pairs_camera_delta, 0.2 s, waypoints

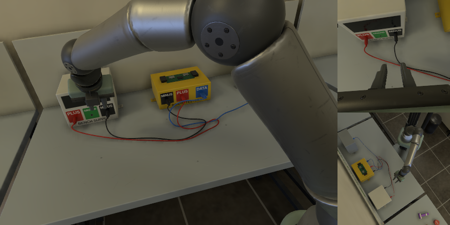R -216 -23 699, -10 44 89, 97 -14 18, 28. Base. Camera 1377, -8 -82 -57

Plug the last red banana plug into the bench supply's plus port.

position x=+49 y=-4 z=-15 rotation rx=+0.1 ry=+1.0 rz=-1.5 | base forward=+0 left=+0 turn_left=+0.0
